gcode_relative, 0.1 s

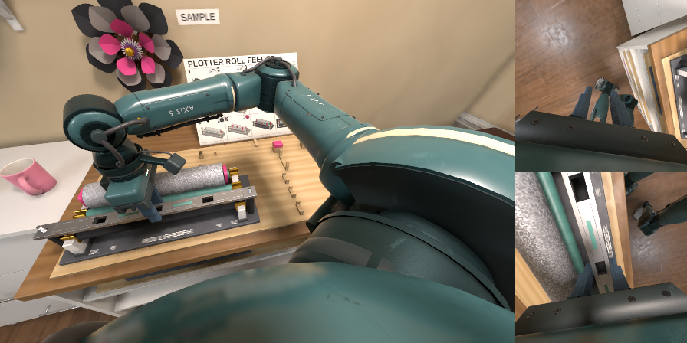R 401 -61 955, 0 0 -100, -85 52 -1, 30. L 331 331 1051, 0 0 -100, 34 -94 0, 32. Base. Head -45 45. Camera 87 -57 1295, 50 -50 -71, -71 -71 0

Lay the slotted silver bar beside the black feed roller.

T1 G91 G1 X0.1 Y-0.1 Z-0.9 A0.0 B0.0 C0.0 S0.4
